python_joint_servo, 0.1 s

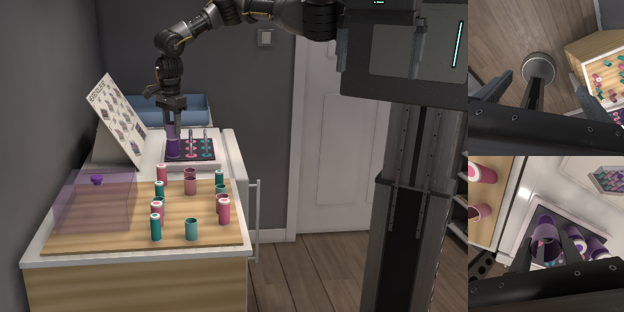R joints 79 113 -110 86 -61 7 75, 104 -758 143, 0 0 -100, -21 -98 0, 45. L joints 146 -5 -125 97 -41 51 -163, 457 -7 480, 0 0 -100, 0 -100 0, 110. Torso joints 889. Base. Camera 1235 196 622, -79 -49 -37, -53 85 0
right.servo_j([1.383, 1.980, -1.913, 1.493, -1.061, 0.114, 1.315])
right.gripper.move(0.045)
left.servo_j([2.546, -0.090, -2.188, 1.688, -0.715, 0.885, -2.847])
left.gripper.move(0.110)
torso.move(0.889)
base.move(0.000, 0.000, 0.000)

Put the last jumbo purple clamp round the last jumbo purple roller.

right.servo_j([1.407, 1.951, -2.005, 1.467, -0.989, 0.118, 1.323])
right.gripper.move(0.035)
left.servo_j([2.545, -0.091, -2.188, 1.686, -0.715, 0.886, -2.848])
